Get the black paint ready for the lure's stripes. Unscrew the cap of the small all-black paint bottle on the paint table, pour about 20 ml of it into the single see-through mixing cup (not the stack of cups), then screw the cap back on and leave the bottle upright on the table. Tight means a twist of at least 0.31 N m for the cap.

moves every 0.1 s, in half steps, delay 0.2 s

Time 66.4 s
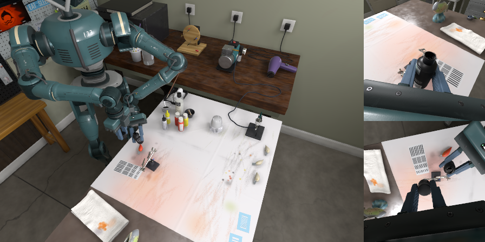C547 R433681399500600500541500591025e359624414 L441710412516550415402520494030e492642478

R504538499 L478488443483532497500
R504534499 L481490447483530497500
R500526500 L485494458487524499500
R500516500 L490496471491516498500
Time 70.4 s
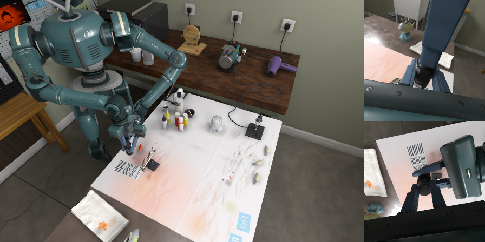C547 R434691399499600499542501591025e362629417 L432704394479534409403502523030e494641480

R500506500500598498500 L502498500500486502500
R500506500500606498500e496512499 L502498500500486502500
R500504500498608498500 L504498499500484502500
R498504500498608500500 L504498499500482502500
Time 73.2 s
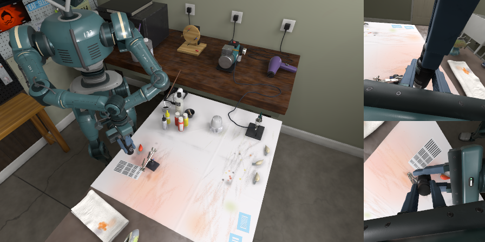C547 R435691398500600499447501585025e362635417 L436703395555534424419501441030e471657463

hold
hold
hold
hold
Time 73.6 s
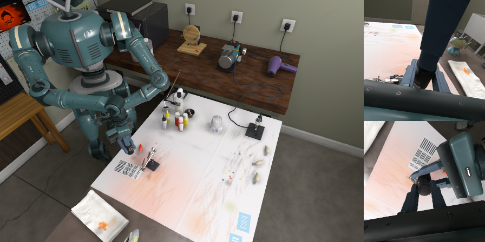C547 R434691398500600499462501592025e362636418 L437703395556534424419501441029e471657463

hold
hold
R498502500500518500500
R498502500500534500500
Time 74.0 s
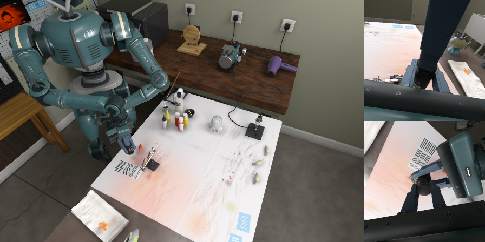C547 R434691398500600499462501593025e362636418 L437703395556534424420501441029e471657463

R500500500500542500500
R500500500502542500500 L502500502498496500504
R500500500502528500500 L502500502
hold
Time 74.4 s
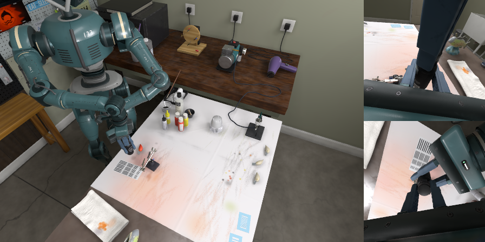C547 R434691398500600499479501598025e362636418 L437703395555534423419501442029e472657463

hold
hold
L502500500500496502500
hold
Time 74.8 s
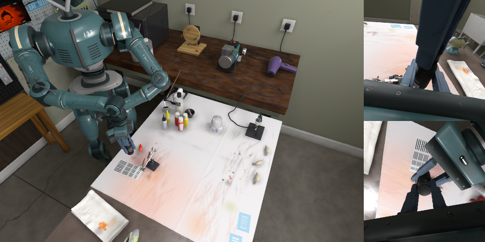C547 R434691398500600499489501599025e362636418 L437703395555534423419500442029e472657463

hold
hold
hold
R498500500500504500510
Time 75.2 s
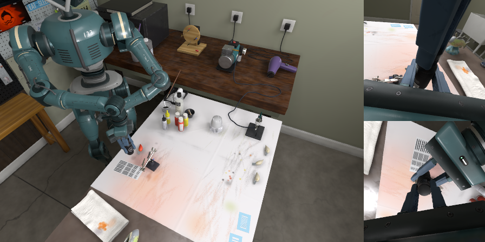C547 R434691398500600500489500599025e362636418 L437703395554534423418500442029e472657463

hold
L498500500500498500500
L498500500
R502498502500500500512
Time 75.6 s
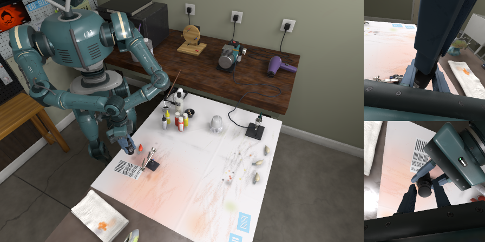C547 R434691398500600500491500600035e361636418 L437703395556534424420500440029e471657463

R502496502
R498480502500498500505
R495454503500492500500
R484432510500484500506 L509500502500498500500
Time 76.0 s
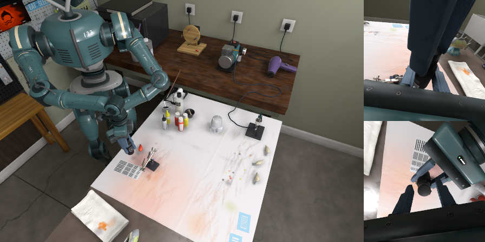C547 R434691399500600500491500600049e362636418 L437703395556534424420500440029e471657463

R468422523500476500500e464482475 L524500507500494500500
R452432535500474500504e449490470 L548498514500486500500
R440454543500476500500 L574496523500480500500
R441476541502482502500 L592496528500474500500
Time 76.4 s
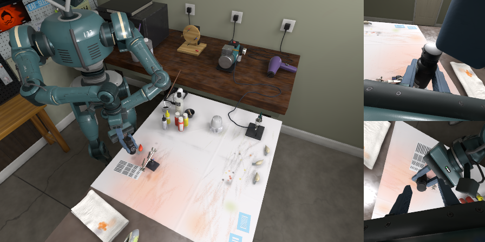C547 R429676402501600499478501597058e357632414 L440703396558534426422500438029e472657464

R456490532502488502500 L601496532500472500500
R474498520 L605496531500470500500
L605496533500470500500
L603494534500472500500e536480533
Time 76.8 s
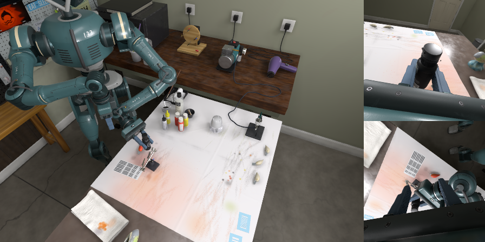C547 R419671409501600499467501594059e346632409 L457702401569534437433500426029e480656470

L603494534500472500500e533478532
L603494532500470500500
L603496534500470500500
L603496534500472500500
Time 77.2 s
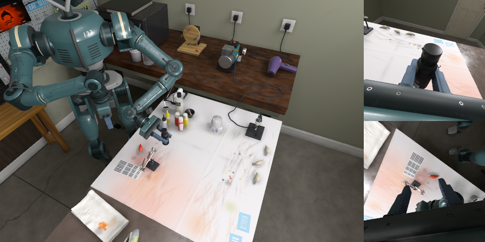C547 R418671410500600500466500594059e344632408 L483701409583534455452500412029e488652478

L601496534500472500500
L599496534500470500500
L599494534500472500500
L601494534500472500500e516482517
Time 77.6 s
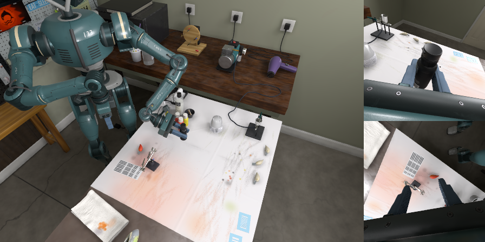C547 R418671410500600500466500594059e345632408 L504700416590534474472500404029e493649485

L601494534500472500500
L599496532500472500500
L597496535500470500500
L597496535500470500500
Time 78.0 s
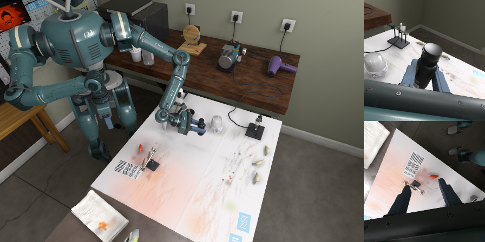C547 R418671410500600500466500594059e345633408 L526699423594534494493500400029e496646489

L597494535500472500500
L597496533500472500500
L597496533500472500500
L592496532500474500500
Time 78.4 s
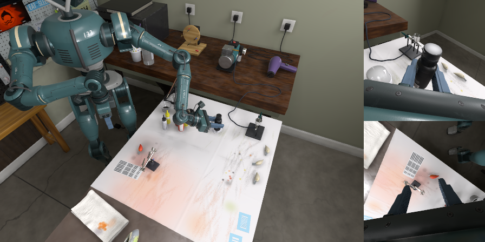C547 R418671410500600500466500594059e345633408 L548698430593534514515500401029e497645490

L588496531500474500500
L573498526500478500500
L553500518500484500500
L531500510500492500500
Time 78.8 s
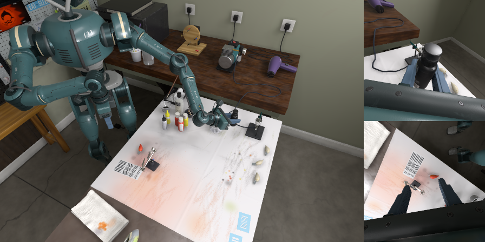C547 R418671410500600500466500594059e345633408 L568697437588534533535500406029e493647483

hold
L502500498
L500500498500500500500
hold
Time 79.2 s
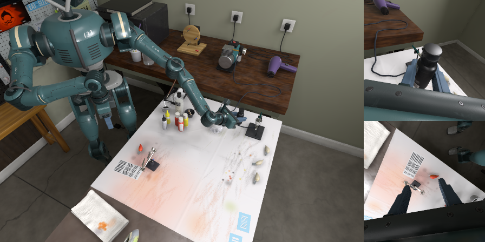C547 R418671410500600500466500594059e345633408 L573697439586534538540500409029e489648476

hold
hold
hold
hold
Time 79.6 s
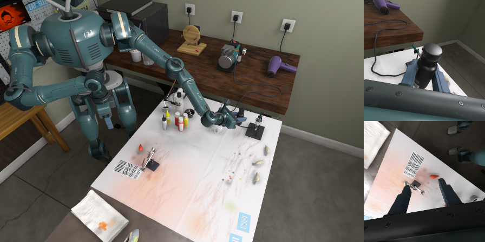C547 R418671410500600500466500594059e345633408 L573697439586534538541500409029e488648476

R500504500 L500504500
R500516500e500516500 L500516500e502512500
R500530500e500532500 L500530500e502526502
R500542500e500542500 L500542500e500540500
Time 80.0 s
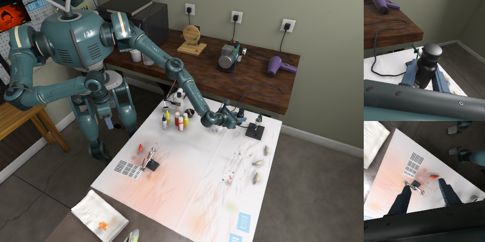C547 R418672410500600500466500594059e345633408 L573698439586534538541500409029e488648475

R500550500e500546500 L500550500e492548493
R500554500e498548500 L500554500e490550492
R500548500e500546500 L500548498e495546497
R500544500e500544500 L500544498e500544500
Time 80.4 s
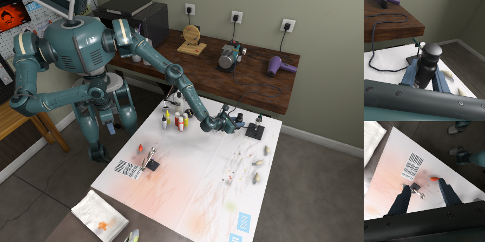C547 R418682410500600500466500594059e344641408 L573708439586534538541500409029e488656475

R500542500e500544500 L500542500e500544502
R500542500e500542500 L502542500e500542502
R500544500e500544500 L500544500e500544500
R500544500e500544500 L500544500e500544500
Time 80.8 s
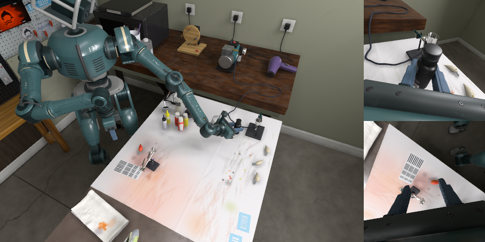C547 R418691410500600500466500594059e344651409 L573717439586534538541500409029e487666474

R500542500e500544500 L500544500e500542500
R500542500e500544500 L500542500e502542502
R500542500e500544500 L500542498e502544502
R500538500e500542500 L500538500e506542507
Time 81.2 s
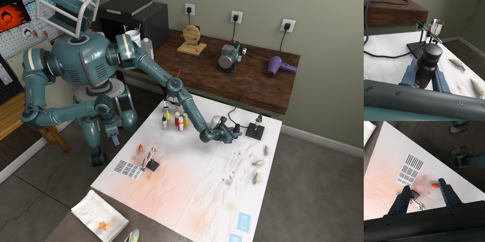C547 R418701410500600500466500594059e344660409 L573727439586534538540500409029e487675474

R500528500e502534500 L500528500e510532510
R500514500 L500512502
hold
L500500500
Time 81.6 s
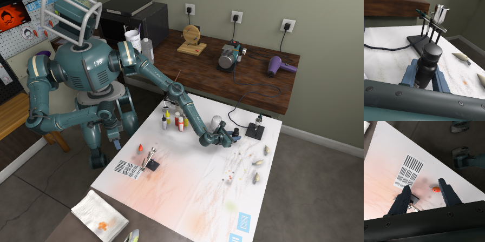C547 R418708410500600500466500594059e345669408 L573734439586534538540500409029e488684475

hold
hold
hold
hold
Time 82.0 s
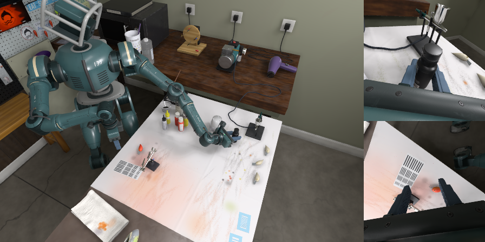C547 R418708410500600500466500594059e345669408 L573734439586534538541500409029e488684475

L500504500
L500508500
hold
L500502500500500500517
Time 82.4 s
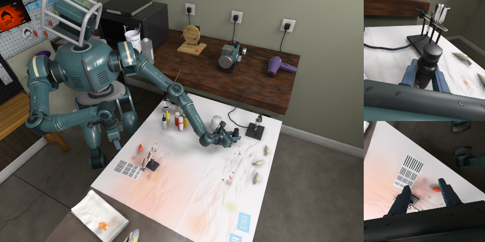C547 R418708410500600500466500594059e345669408 L573734439586534538541500409029e488684475

R500500500
hold
hold
L498500500500500500511
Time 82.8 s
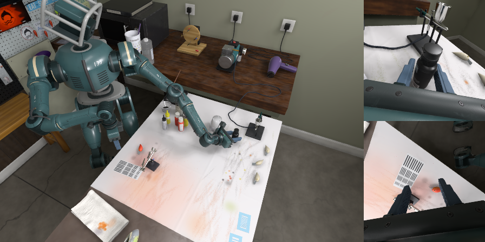C547 R418708410500600500466500594059e345669408 L573735439586534538541500409039e487685475

L491496496
L482490492500500500506
L466478485
L455468481500500500504
